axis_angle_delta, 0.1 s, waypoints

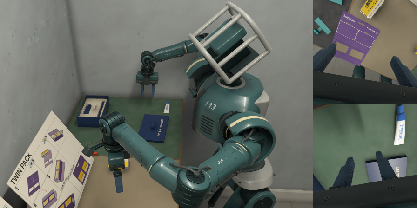R 241 -568 105, 1 -1 -100, -95 30 -1, 44. L 467 178 257, 0 0 -100, 0 -100 0, 110. Base. Camera 489 1021 1061, -15 -83 -54, -98 19 -2

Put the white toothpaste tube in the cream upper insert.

right position: -7.8 -0.1 -1.1; rotation: 0.12 0.15 0.98 3.2
left position: 0.0 0.0 0.0
